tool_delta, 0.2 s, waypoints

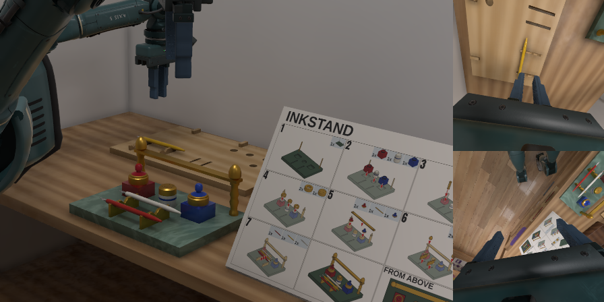R -61 211 1020, 0 100 0, -18 0 98, 110. L -152 449 1771, -1 100 -2, -62 -2 -78, 18. Base. Camera 613, 1 32 95, 100 -3 0

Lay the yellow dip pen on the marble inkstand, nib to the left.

R500500501500500500500 L488481531502499501500
